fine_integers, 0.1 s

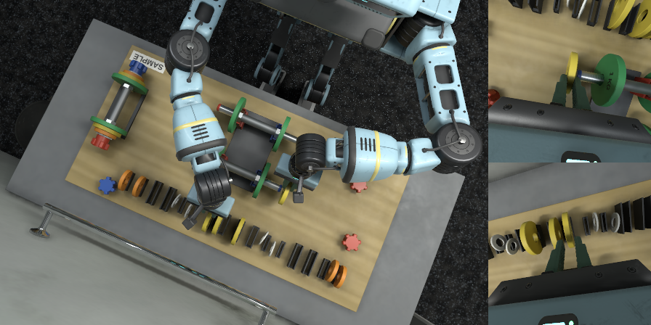R 717 -53 124, 31 0 -95, 0 -100 0, 20. L 564 121 119, 34 0 -94, -1 -100 0, 12. Base. Camera 664 36 1160, -10 -5 -99, -40 92 -1
71741,-5294,12377,-31013,-9,-4972,1972,56378,12145,11911,-30922,128,-5351,1166,0,0,0

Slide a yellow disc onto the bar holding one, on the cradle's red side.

71831,-5253,11976,-31014,2,-4994,1972,56403,11839,12110,-30990,106,-5419,0,-6,8,-2
